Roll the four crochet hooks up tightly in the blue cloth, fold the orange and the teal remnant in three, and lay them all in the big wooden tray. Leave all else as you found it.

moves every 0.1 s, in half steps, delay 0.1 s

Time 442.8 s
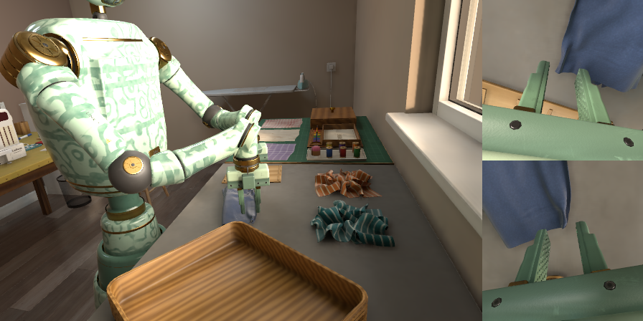C519 R493602443500600501600500501030e431552404 L497602494500600500400500499030e465555559

R475488509507498500500 L468488475496498500500
R472496513507500500506 L466496472496500500506
R472500513507500500500 L466500472496500500500
R471500511507500500506 L466500472496500500506
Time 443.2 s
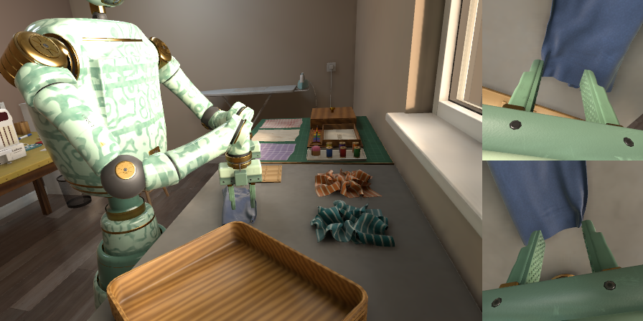C519 R488599445500600506600500502042e428554402 L491599489500600497400500498042e464557557

R471500511510500501500 L463500471496500500500
R472502513508500502503e476514496 L464500469496500500504
R474504512507500500500 L466502472496500500500
R479502511 L471504476
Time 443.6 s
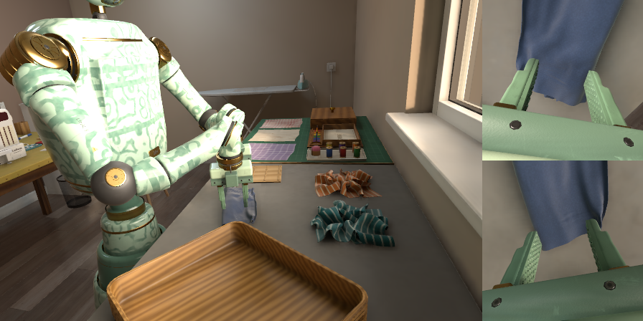C519 R481599448500599512600500502051e423556400 L483599482500600494400500498052e462559554

R484502508504500500500 L478502481497500499500
R489502505 L484502486
R492502503 L490500492
R497500502501500502503
